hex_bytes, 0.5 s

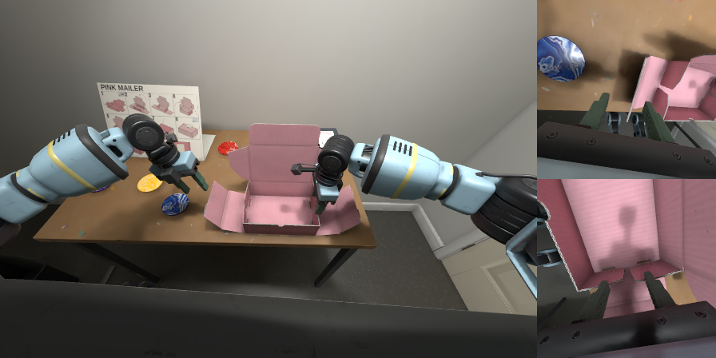R 156 506 332, -1 100 2, 2 -1 100, 57. L -223 453 348, 27 96 -1, 96 -27 -3, 55. Base. Camera 1372, 0 76 65, 100 0 0

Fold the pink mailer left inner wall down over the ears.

8037D880580C7EC80E89E7E85B3B4B8047F482380B800800800
